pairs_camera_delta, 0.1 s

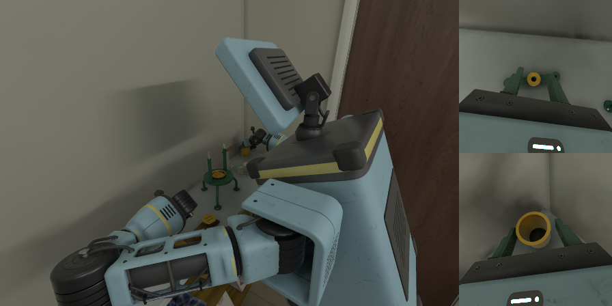R 114 -42 1432, -33 29 90, 90 -20 39, 77. L -240 266 790, -46 51 73, 68 -32 66, 48. Base. Camera 636, -3 -90 -43

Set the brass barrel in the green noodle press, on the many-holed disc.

R: position x=+0 y=+0 z=+0 | base forward=+0 left=+0 turn_left=+0.0
